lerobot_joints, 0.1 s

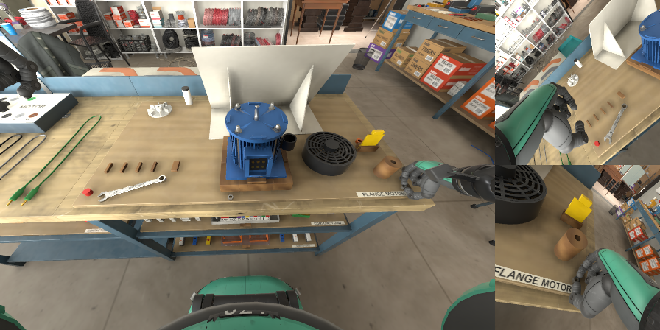R joints 132 126 -128 130 53 -61 28, 369 -456 7, 1 0 -100, 97 -26 1, 1, tips 18 35 105, 18 58 107, 7 43 68, -10 40 61, -21 40 55. L joints 121 96 -73 129 98 -88 25, 375 327 275, 0 0 -100, -98 18 0, 11, tips 18 -28 107, 17 -66 107, 6 -43 74, -10 -40 66, -21 -39 60. Torso joints 228. Base. Head -2 43. Camera 144 -3 412, 63 -2 -78, -3 -100 1
{"right_j1.pos": 132.3, "right_j2.pos": 126.0, "right_j3.pos": -128.5, "right_j4.pos": 129.7, "right_j5.pos": 52.7, "right_j6.pos": -61.1, "right_j7.pos": 28.1, "right_grip.pos": 1, "right_thumb_x.pos": 17.8, "right_thumb_y.pos": 34.7, "right_thumb_z.pos": 105.5, "right_index_x.pos": 18.4, "right_index_y.pos": 58.4, "right_index_z.pos": 107.1, "right_middle_x.pos": 6.8, "right_middle_y.pos": 43.3, "right_middle_z.pos": 68.3, "right_ring_x.pos": -9.9, "right_ring_y.pos": 39.8, "right_ring_z.pos": 60.8, "right_little_x.pos": -21.0, "right_little_y.pos": 39.8, "right_little_z.pos": 54.9, "left_j1.pos": 120.5, "left_j2.pos": 95.9, "left_j3.pos": -73.3, "left_j4.pos": 128.8, "left_j5.pos": 98.0, "left_j6.pos": -87.8, "left_j7.pos": 24.8, "left_grip.pos": 12, "left_thumb_x.pos": 17.7, "left_thumb_y.pos": -28.3, "left_thumb_z.pos": 107.0, "left_index_x.pos": 17.4, "left_index_y.pos": -65.7, "left_index_z.pos": 107.4, "left_middle_x.pos": 6.1, "left_middle_y.pos": -43.4, "left_middle_z.pos": 74.3, "left_ring_x.pos": -9.9, "left_ring_y.pos": -40.4, "left_ring_z.pos": 65.9, "left_little_x.pos": -21.1, "left_little_y.pos": -38.8, "left_little_z.pos": 59.8, "t1.pos": 227.6, "forward.pos": 0.0, "left.pos": 0.0, "turn_left.pos": 0.0, "pan.pos": -1.9, "tilt.pos": 42.9}

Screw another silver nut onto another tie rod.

{"right_j1.pos": 132.3, "right_j2.pos": 125.8, "right_j3.pos": -128.5, "right_j4.pos": 129.6, "right_j5.pos": 52.8, "right_j6.pos": -61.2, "right_j7.pos": 28.1, "right_grip.pos": 0, "right_thumb_x.pos": 17.8, "right_thumb_y.pos": 41.7, "right_thumb_z.pos": 102.4, "right_index_x.pos": 19.4, "right_index_y.pos": 51.5, "right_index_z.pos": 104.6, "right_middle_x.pos": 6.8, "right_middle_y.pos": 43.3, "right_middle_z.pos": 66.3, "right_ring_x.pos": -10.0, "right_ring_y.pos": 39.8, "right_ring_z.pos": 59.4, "right_little_x.pos": -20.9, "right_little_y.pos": 39.2, "right_little_z.pos": 54.2, "left_j1.pos": 120.5, "left_j2.pos": 95.8, "left_j3.pos": -73.2, "left_j4.pos": 128.7, "left_j5.pos": 98.0, "left_j6.pos": -87.8, "left_j7.pos": 24.8, "left_grip.pos": 12, "left_thumb_x.pos": 17.6, "left_thumb_y.pos": -28.0, "left_thumb_z.pos": 106.9, "left_index_x.pos": 17.3, "left_index_y.pos": -65.4, "left_index_z.pos": 107.3, "left_middle_x.pos": 6.0, "left_middle_y.pos": -43.5, "left_middle_z.pos": 74.6, "left_ring_x.pos": -9.9, "left_ring_y.pos": -40.1, "left_ring_z.pos": 65.2, "left_little_x.pos": -20.9, "left_little_y.pos": -38.7, "left_little_z.pos": 59.8, "t1.pos": 227.5, "forward.pos": 0.0, "left.pos": -0.1, "turn_left.pos": 0.0, "pan.pos": -1.9, "tilt.pos": 42.9}
